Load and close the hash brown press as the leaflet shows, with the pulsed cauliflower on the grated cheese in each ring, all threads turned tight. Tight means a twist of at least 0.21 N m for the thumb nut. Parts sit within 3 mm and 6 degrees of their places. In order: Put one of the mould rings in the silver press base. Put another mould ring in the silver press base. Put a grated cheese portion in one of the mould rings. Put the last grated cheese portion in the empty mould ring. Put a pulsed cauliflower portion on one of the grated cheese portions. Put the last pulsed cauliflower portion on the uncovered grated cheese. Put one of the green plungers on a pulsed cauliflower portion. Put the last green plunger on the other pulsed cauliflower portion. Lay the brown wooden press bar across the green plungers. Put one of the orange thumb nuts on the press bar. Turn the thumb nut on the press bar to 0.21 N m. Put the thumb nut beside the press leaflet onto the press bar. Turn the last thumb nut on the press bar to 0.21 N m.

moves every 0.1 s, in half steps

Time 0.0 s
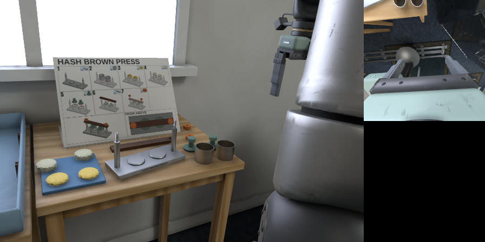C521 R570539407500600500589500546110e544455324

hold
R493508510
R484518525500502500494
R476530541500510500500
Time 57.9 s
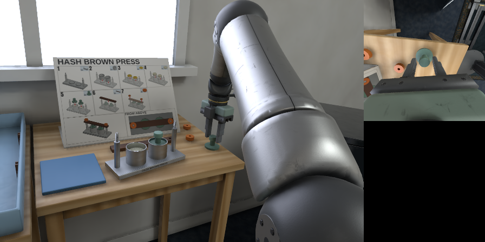C521 R536599465500600500562500421042e528504382

R500500500500498500460
R500500500500498500460
R500500500500500500473
hold
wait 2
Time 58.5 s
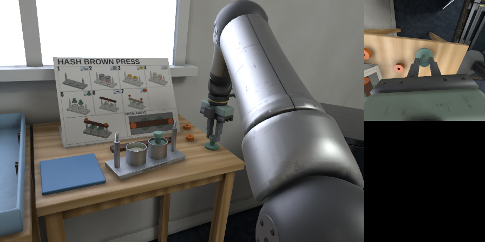C521 R536599465500600500562500422026e528504382

R498476499
R495450496
R482426489
R466416480
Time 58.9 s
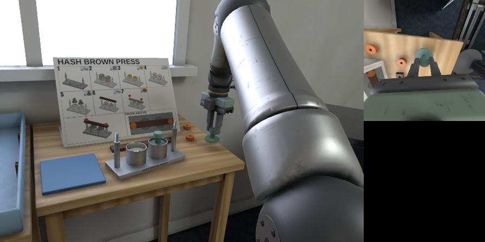C521 R534589464500600500562500422026e527499379

R451414469
R441422460
R432434455
R426444453
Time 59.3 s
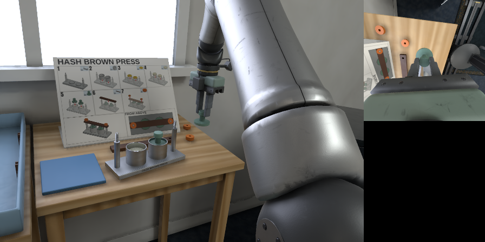C521 R521572456500600500562500422026e521486369

R423454450
R420460447
R416468446
R414478446
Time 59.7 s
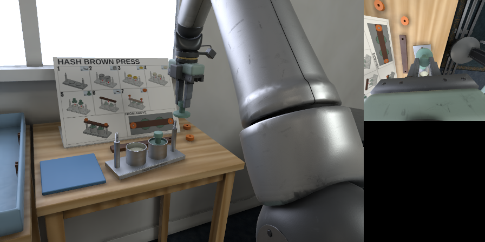C521 R504563444500600500562500422026e514476358

R412490445
R412502443
R416518446
R421536450
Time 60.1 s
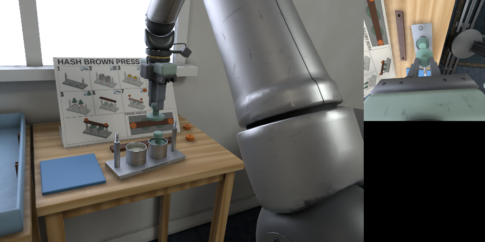C521 R485564431500600500562500422026e507472350

R438558461
R458572473
R479562487
R493544496
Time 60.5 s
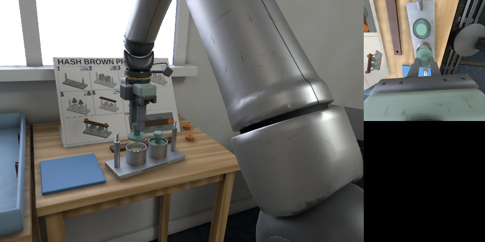C521 R475576425500600500562500422026e501475350

R500522500
hold
hold
hold
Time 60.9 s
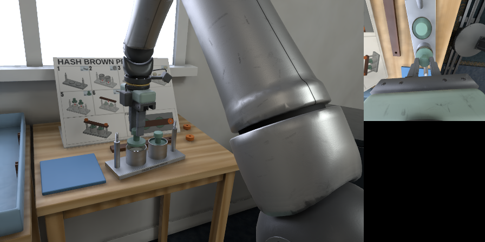C521 R475580425500600500562500422026e501476351

R500506500
R500512500
R500516500
R500516500
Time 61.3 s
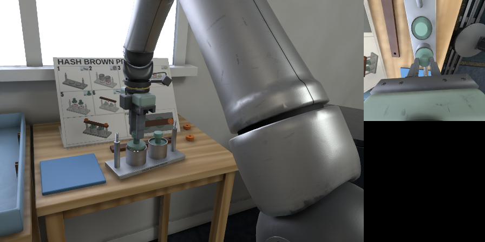C521 R475583425500600500562500422026e500477352

R498512501
R497508503
R501504502
R506504502
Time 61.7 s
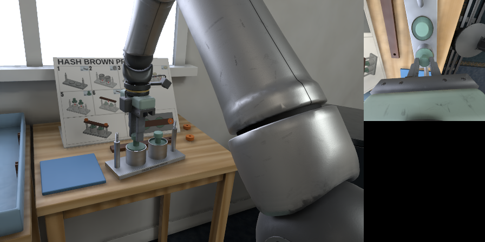C521 R475584425500600500562500422026e500478353

R505506497
R502506492
R498504493
R494504498
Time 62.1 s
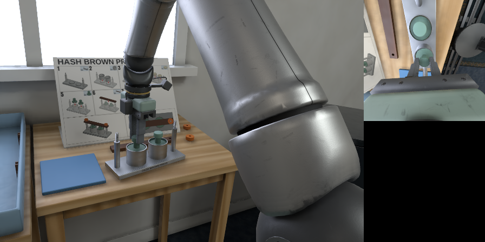C521 R475585424500600500562500422026e500477353

R496506501
R499504502
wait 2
R500500500
hold
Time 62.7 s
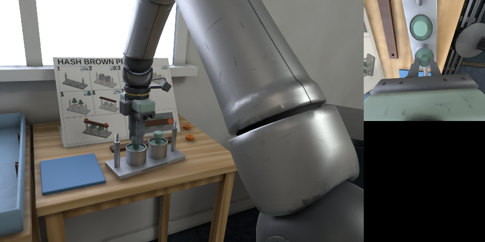C521 R475586425500600500562500422026e499478353

R500500500500500500516
hold
hold
hold
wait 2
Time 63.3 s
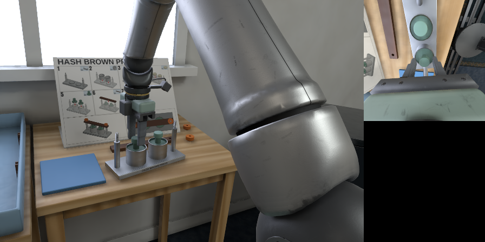C521 R475586425500600500562500422042e499478353

R499480502
R500458508500502500500
R500452527500504500500
R500462550500506500503
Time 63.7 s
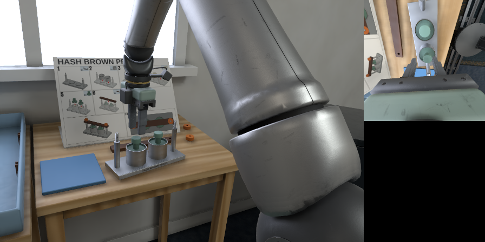C521 R474578429500600500561500420042e500477353

R501490573500510500500
R502518586500512500500
R499542587500514500500
R499552583500514500500
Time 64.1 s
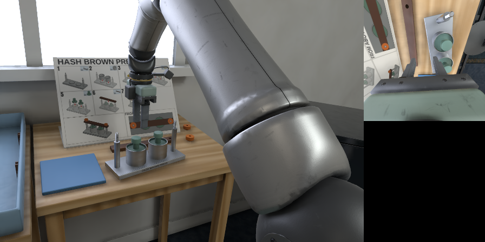C521 R474583447500600500553500415045e498490364

R499558573500510500500
R502558559502508501500
R500548535
R501536517
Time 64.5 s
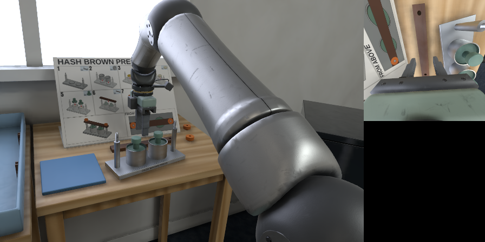C521 R474594458500600500549500413045e498506375

R500518506
R499506502
hold
hold
R498522499
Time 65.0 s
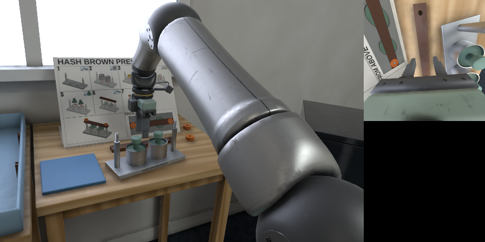C521 R474596458500600500549500413045e498508376

R500542500
R500548500
R500538500
R500520500
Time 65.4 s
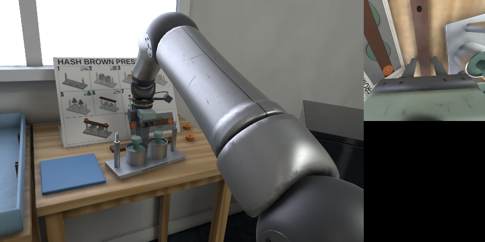C521 R474605458500600500549500413045e497512377

R500506500
hold
R500500500500500500460
R501500498500500500460
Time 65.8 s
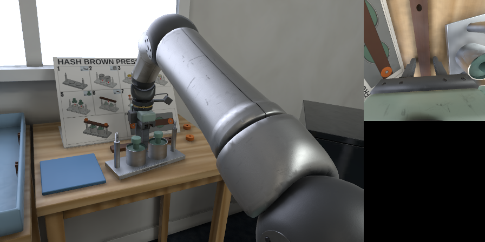C521 R474606458500600500549500413043e497513378

R500500500500500500460
R500500500500500500490
R500500500500502500490
R500500500500500500490
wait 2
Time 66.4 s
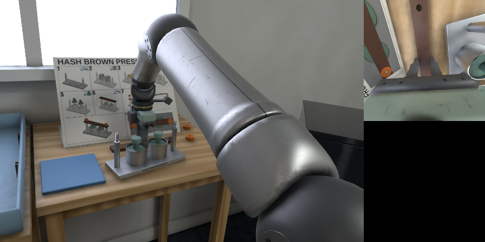C521 R474606458500600500549500413029e497513378

hold
hold
R501478496
R501454490
R503430474500496500500
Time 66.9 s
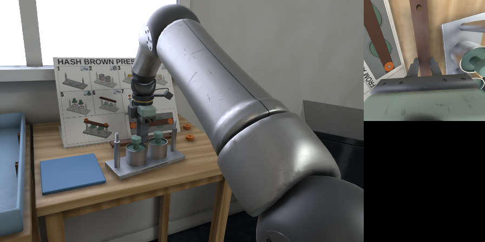C521 R475599457500600500549500413029e497509376

R509418457498490499500
R511414441499488498500
R513422435501488498500e519408443
R513428429500486500500
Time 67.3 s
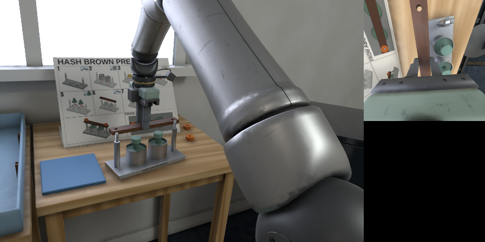C521 R477581444500600501557501418029e500489365

R515432427498488499500
R511448432498490499500
R508468444498494499500
R506492464
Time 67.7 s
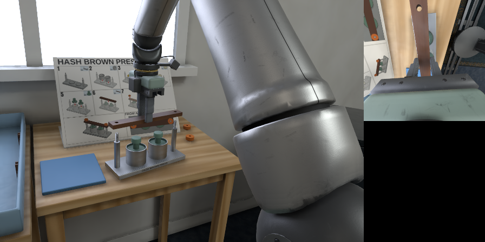C521 R480571430500600500562500421029e504475353

R503510484
R501512496
hold
hold
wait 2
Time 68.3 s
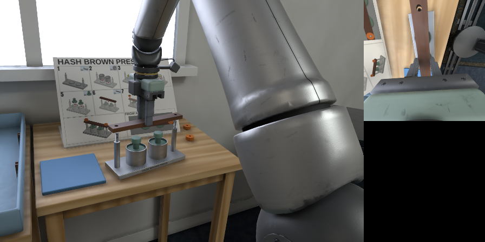C521 R480573429500600500562500421029e504474352

hold
R500506500
R500510500
R500512500
R502510501
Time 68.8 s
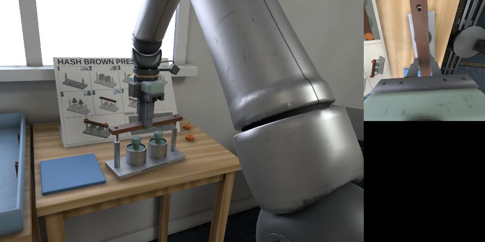C521 R480575429500600500562500421029e504475352

R500510500
R500512500
R500512500
R500512500
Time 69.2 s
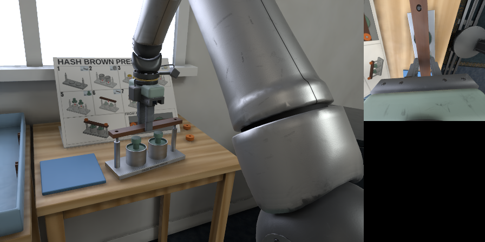C521 R480578429500600500562500421029e504476353

R500510500
R500510500
R500510500
R500512500
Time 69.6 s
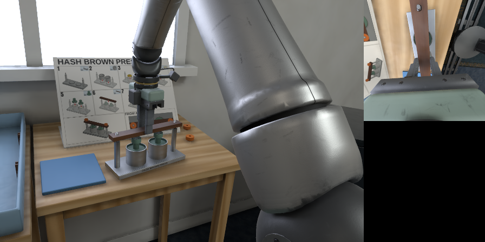C521 R480580429500600500562500421029e503477354

R500512500
R500510500
hold
hold
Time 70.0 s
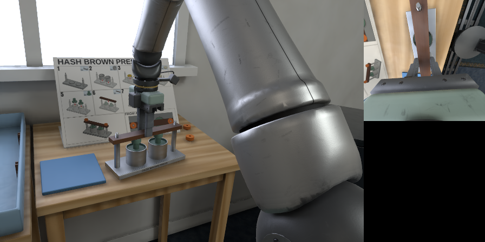C521 R480582429500600500562500421029e503477355

R500502500500500500517
hold
hold
hold
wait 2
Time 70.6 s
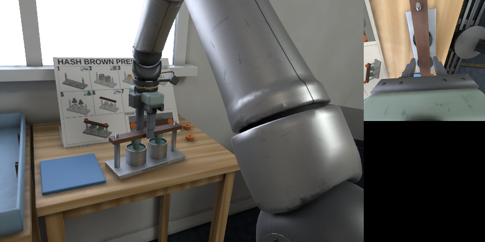C521 R480582429500600500562500421046e503477355

R503476503500498500500
R509454511500496500500
R526446533502486501500
R541452554500474500500
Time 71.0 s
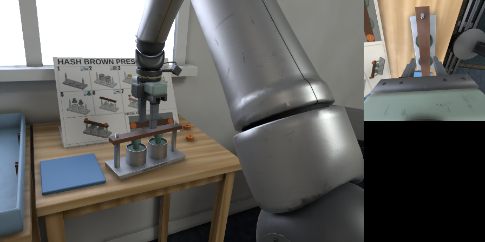C521 R482574433500600501566500425046e505476354

R550468565500468500500
R551486567500464500500
R551500567500462500500
R551508567500462500500
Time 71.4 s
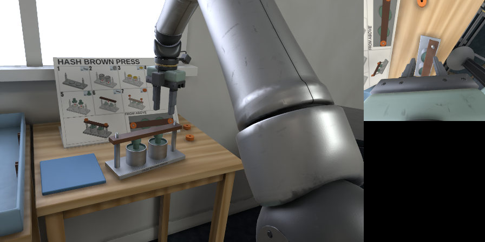C521 R494570447500600500584500445046e512482363

R550514565500464500500
R550520565500464500500
R548528562500462500500
R548532562502462501500
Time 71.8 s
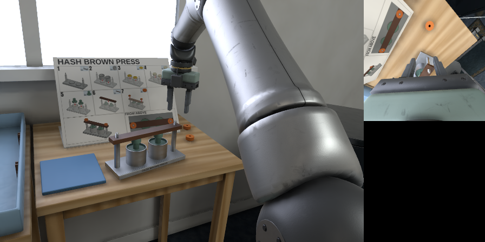C521 R504574461500600499596500471046e518494375

R545538559502464501500
R542546554500464500500
R538560549500468500500
R530568540502476501500
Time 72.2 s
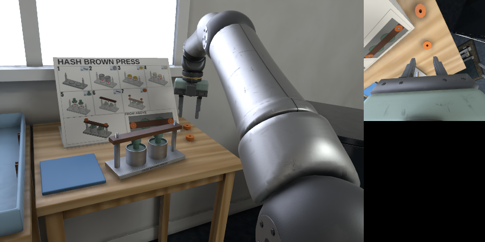C521 R514585474500600500600500498046e524512385

R518560524502486501500
R505544510
R501522502
R499506502501500498500
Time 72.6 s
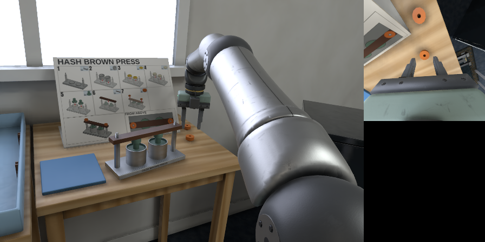C521 R516595477500600500600500504046e525520388

R500500500
R500500500500500500500
R500504500
R500522500
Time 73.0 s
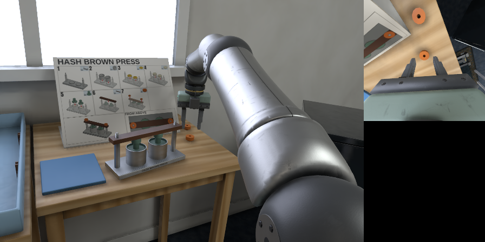C521 R516595477500600500600500504046e525521388

R500544500
R500550500
R500540500
R500522500
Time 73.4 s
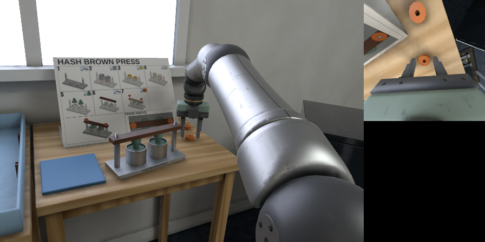C521 R516604477500600500600500504046e525525389

R500508500
hold
R500498500500500500460
R500500500500500500460
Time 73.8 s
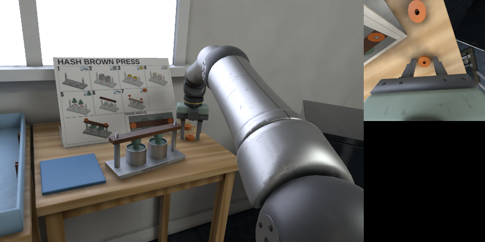C521 R516605477500600500600500504041e525525389

R500500500500500500460
hold
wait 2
R500476500
R499450498500496500500
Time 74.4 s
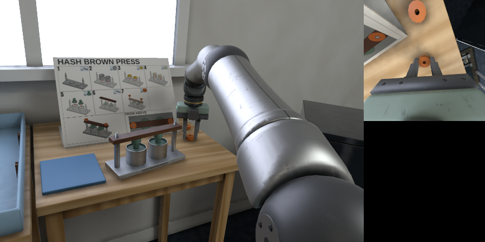C521 R516603477500600500600500504030e525524389

R494430492500484500500
R492424485500472500500
R487424480500466500500
R485432475500464500500
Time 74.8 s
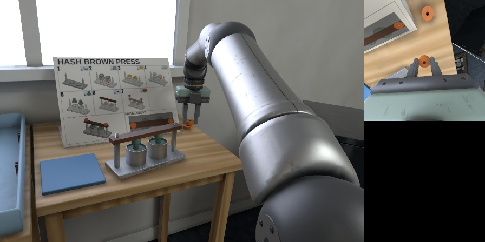C521 R515587474500600501597500522030e525512385

R480440469498462499500
R478442462498462499500
R475446457500464500500
R470452454500464500500
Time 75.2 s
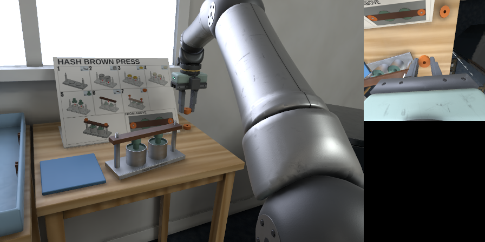C521 R510574466500600500587500549030e524498378

R467460449500462500500
R466466446498464499500
R465474442498470499500
R466488444500476500500
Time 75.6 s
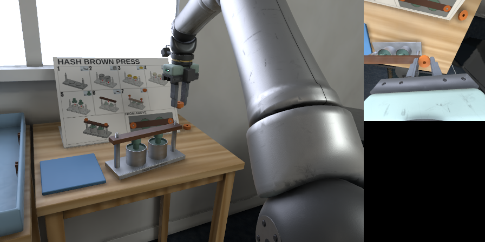C521 R502567454500600500571500570030e523485369

R476506460500486500500
R487518480
R493516494
R498506499
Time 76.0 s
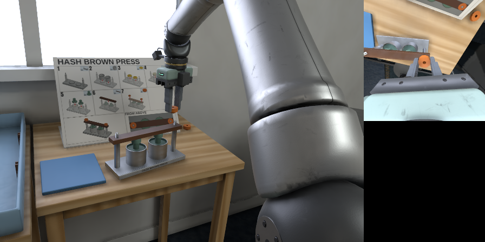C521 R499569448500600500566500575030e523481366

hold
R502500501
hold
hold
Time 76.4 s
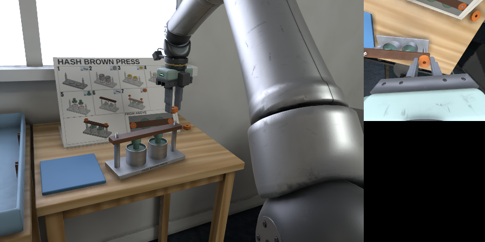C521 R499569448500600500567500575030e523481366

hold
R501502498
R503504497
R508504494
R509506492
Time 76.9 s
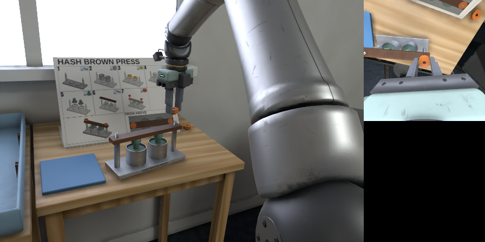C521 R500570448500600500567500575030e523481366

R506506493
R503508497
R505510497
R505512497
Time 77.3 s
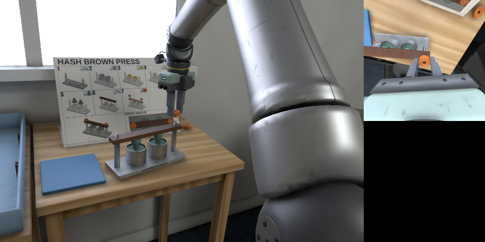C521 R501572446500600500567500575030e524480365

R502510499
R500510500
R500512500
R500512500
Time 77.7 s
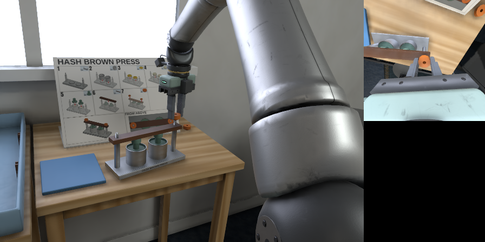C521 R501574446500600500567500575030e524481366

R500510500
R501510498
R500514500
R500512500
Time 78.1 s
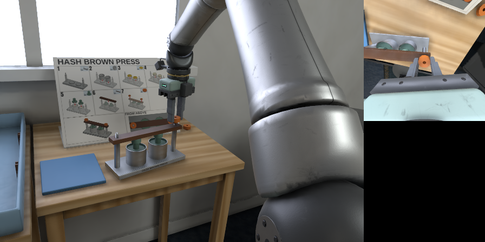C521 R501577446500600500567500575030e524482366

hold
hold
R500502500500524500500
R500502500500550500500
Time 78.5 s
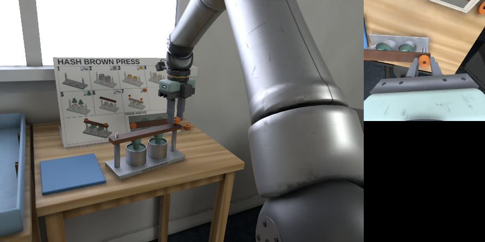C521 R501577446500600500572500570030e523482366

R500502500500576500500
R500502500500598500500
R500502500500608500500
R500502500500610500500
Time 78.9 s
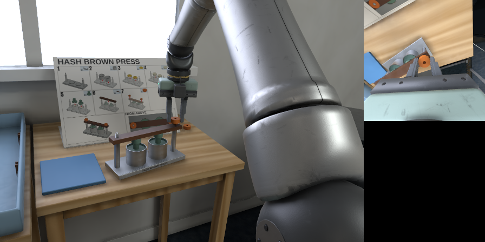C521 R501577446500600500600500508030e518482365

R500502500500610500500
R500502500500610500500
R500502500500608500500
R498502499500608500500
